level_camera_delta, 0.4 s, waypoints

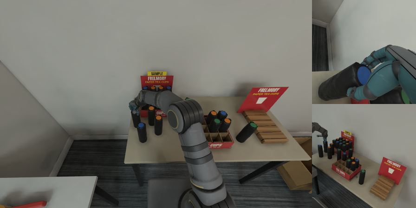R -138 625 545, 0 100 -1, -72 0 69, 45, tips 13 10 105, 17 67 105, 4 68 105. Base. Camera 1541, 0 71 70, 100 0 0

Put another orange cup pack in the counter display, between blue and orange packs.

R499507499501500501478t501518497i500487498m500493499 B500500500
